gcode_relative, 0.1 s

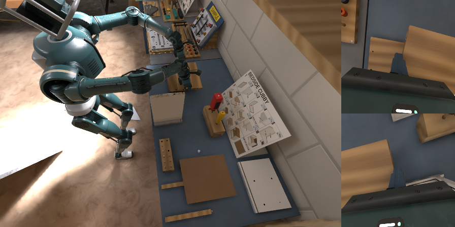R 642 -78 937, 35 -5 -93, -6 -100 3, 0. L 656 187 933, 35 -1 -94, -4 -100 -1, 0. Base. Camera 409 -724 1712, 9 53 -85, 99 -15 1

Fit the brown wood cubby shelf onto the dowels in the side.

T1 G91 G1 X-1.5 Y0.4 Z-0.3 A0.0 B0.0 C0.0 S0.3
T2 G91 G1 X-1.6 Y1.0 Z-0.5 A0.0 B0.0 C0.0 S0.5
